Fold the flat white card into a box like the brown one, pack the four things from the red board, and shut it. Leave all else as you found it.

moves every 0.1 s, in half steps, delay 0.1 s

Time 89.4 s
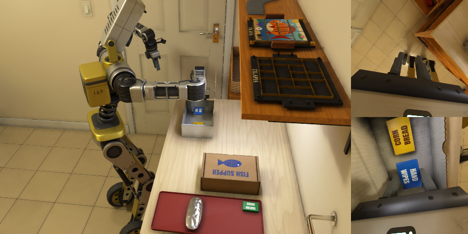C535 R522750622498598483401500512049e515679561 L464719697516598507539500408030e403658743

R502550502
R500524500
R502508500
hold
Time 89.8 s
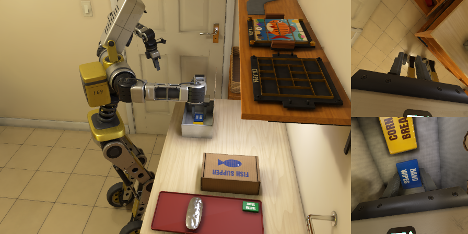C535 R523759623498599483401500511049e515684564 L464719697516598507539500408030e403658743

hold
R500500500500500500510
hold
hold
hold
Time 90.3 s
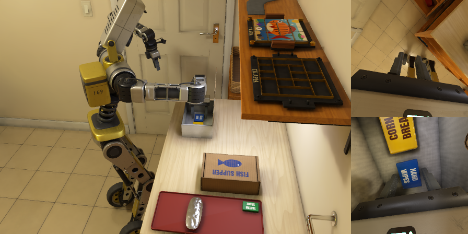C535 R523759623498599483401500511059e515684564 L464719697516598507539500408030e403658743

R500492498
R497458496
R497420494
R496398482500502500500
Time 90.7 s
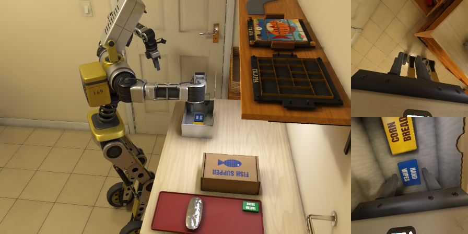C535 R523753622498599483401500511059e515682563 L464719697516598507539500408030e403658743

R495400464500504500500
R495430432502510498500
R493464402503514495500
R494488380505518493500
